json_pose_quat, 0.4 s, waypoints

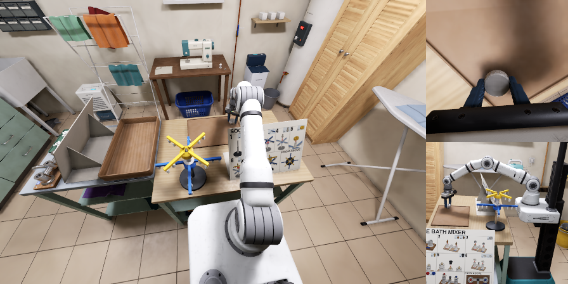R 752 -127 35, 0 0 -100, 57 82 0, 44. Base. Head -9 51. Camera -1 138 756, 62 -10 -78, -16 -99 0
{"arm": {"position": [0.752, -0.127, 0.035], "rotation": [0.000, -0.298, -0.955, 0.002], "gripper": 0.044}, "base": [0.000, 0.000, 0.000], "head": [-0.157, 0.891]}

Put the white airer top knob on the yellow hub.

{"arm": {"position": [0.730, -0.098, 0.095], "rotation": [-0.001, -0.233, -0.973, 0.002], "gripper": 0.034}, "head": [-0.155, 0.891]}
